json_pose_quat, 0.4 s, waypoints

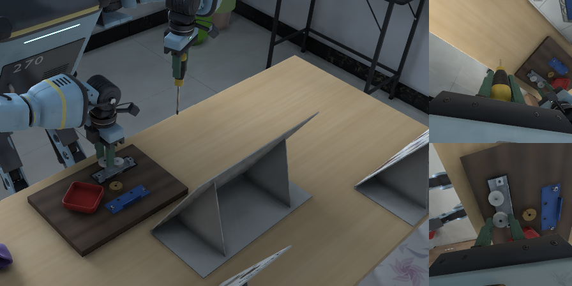R 438 -36 848, 1 -1 -100, 100 0 1, 33. L 436 222 1023, 1 0 -100, 37 -93 1, 29. Base. Camera 1439 -730 1895, -52 58 -63, 70 71 8
{"right": {"position": [0.438, -0.036, 0.848], "rotation": [0.007, 0.708, 0.706, 0.000], "gripper": 0.033}, "left": {"position": [0.436, 0.222, 1.023], "rotation": [0.003, 0.982, 0.190, 0.002], "gripper": 0.029}, "base": [0.000, 0.000, 0.000]}

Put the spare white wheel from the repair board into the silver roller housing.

{"right": {"position": [0.437, -0.036, 0.842], "rotation": [0.005, 0.708, 0.706, -0.004], "gripper": 0.026}, "left": {"position": [0.437, 0.222, 1.023], "gripper": 0.000}}
